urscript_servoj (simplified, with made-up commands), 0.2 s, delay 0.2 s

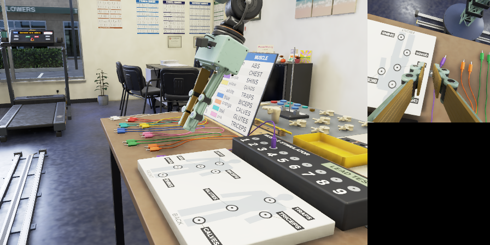R joints 22 57 77 -9 71 -23, 749 -350 906, -44 2 -90, -8 99 7, 21. Torso joints 164. Base. Camera 454 -1122 1117, 33 91 -25, 94 -34 0
servoj([0.3911, 0.9988, 1.3448, -0.1566, 1.2365, -0.4066])
rq_move(225)
set_torso([0.164])
set_base([0.000, 0.000, 0.0000])

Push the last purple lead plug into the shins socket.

servoj([0.3333, 1.1509, 1.1893, -0.2197, 1.5486, -0.2657])
rq_move(221)
set_base([0.000, 0.000, -0.0001])
